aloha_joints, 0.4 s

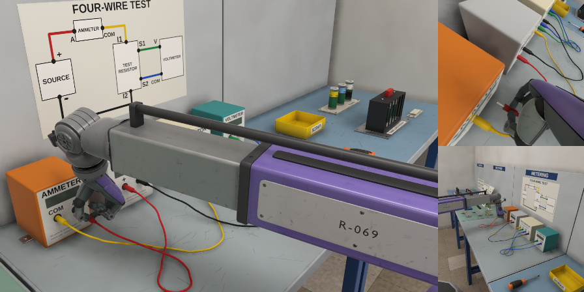R joints 12 92 214 -13 -87 107, 770 -172 52, 33 33 -89, -36 -83 -44, 0, tips 16 38 104, 19 56 103, 7 33 70, -8 29 64, -17 31 56. Torso joints 628. Base. Camera 304 426 532, 26 -88 -40, -96 -28 0
[0.202, 1.611, 0.214, -0.222, -1.514, 1.869, 0.00, 0.016, 0.038, 0.104, 0.019, 0.056, 0.103, 0.007, 0.033, 0.070, -0.008, 0.029, 0.064, -0.017, 0.031, 0.056, 0.628, 0.000, 0.000, 0.000]

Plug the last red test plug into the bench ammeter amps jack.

[0.206, 1.610, 0.228, -0.224, -1.510, 1.877, 0.00, 0.021, 0.062, 0.085, 0.025, 0.035, 0.085, 0.007, 0.032, 0.071, -0.008, 0.029, 0.063, -0.017, 0.031, 0.057, 0.628, 0.000, 0.000, 0.000]
